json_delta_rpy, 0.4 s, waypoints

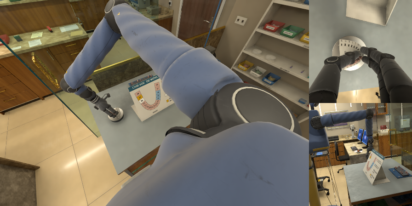R 677 -192 965, -29 -32 -90, -95 17 25, 3, tips 0 -14 177, 15 8 177, -15 15 179. Base. Head -45 52. Camera 112 -58 1727, 43 -43 -79, -71 -71 0

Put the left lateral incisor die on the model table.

{"arm": {"position": {"x": 1.1, "y": 2.2, "z": -2.1}, "rotation": {"roll": -3.1, "pitch": 1.9, "yaw": 0.0}, "grip": 0.00, "thumb": {"thumb_x": 0.0, "thumb_y": 3.3, "thumb_z": -1.2}, "index": {"index_x": 0.0, "index_y": 1.2, "index_z": 0.6}, "middle": {"middle_x": 0.0, "middle_y": -7.7, "middle_z": -2.9}}, "base": {"forward": -0.1, "left": -0.1, "turn_left": 0.0}}
